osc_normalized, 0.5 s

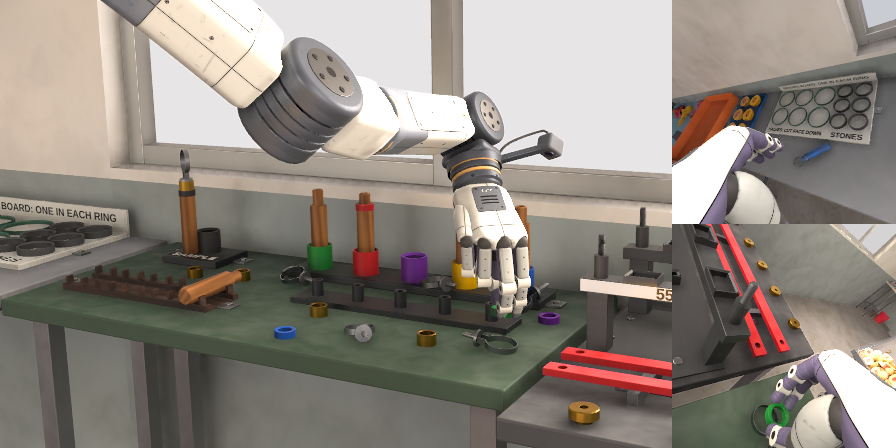R 162 -725 857, -2 0 -100, -100 9 2, 20, tips 14 29 125, 24 62 126, 6 64 125, -10 40 61, -21 39 55. L 609 -5 1148, 0 0 -100, -100 0 0, 96, tips 15 12 123, 21 -106 124, 4 -106 125, -13 -107 122, -28 -104 102. Base. Camera -955 -277 1220, 95 -21 -22, -23 -97 -3

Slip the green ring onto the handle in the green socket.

[0.498, 0.365, 0.313, 0.003, 0.002, 0.580, 0.90, 0.004, -0.007, 0.001, 0.000, 0.000, 0.000, 0.000, 0.000, 0.000, -0.001, 0.006, -0.015, -0.004, 0.007, -0.008, 0.000, 0.000, 0.000, 0.000, 0.000, 0.000, -1.00, 0.000, 0.000, 0.000, 0.000, 0.000, 0.000, 0.000, 0.000, 0.000, 0.000, 0.000, 0.000, 0.000, 0.000, 0.000, 0.000, 0.000, 0.000]
